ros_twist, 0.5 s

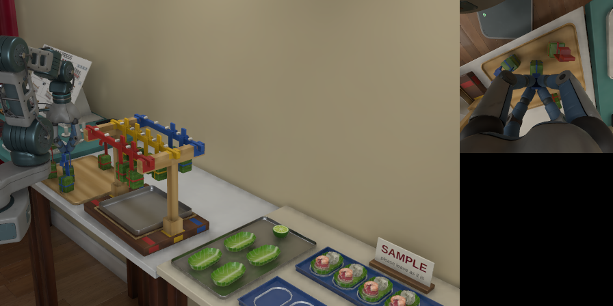R 307 266 135, 0 0 -100, 69 73 0, 13, tips 0 -16 157, 16 0 157, 0 16 157, -16 0 157. Base. Camera 235 -1571 879, 31 87 -39, 95 -32 3

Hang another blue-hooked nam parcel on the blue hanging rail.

twist: {linear: {x: 0.000, y: 0.000, z: 0.051}, angular: {x: 0.00, y: 0.00, z: -0.02}}
gripper: {position: 0.000}
thumb: {thumb_x: 0.000, thumb_y: 0.010, thumb_z: -0.006}
index: {index_x: -0.017, index_y: 0.000, index_z: -0.008}
middle: {middle_x: 0.000, middle_y: -0.015, middle_z: -0.008}
ring: {ring_x: 0.015, ring_y: 0.000, ring_z: -0.008}
cmd_vel: {linear: {x: 0.000, y: 0.000}, angular: {z: 0.000}}
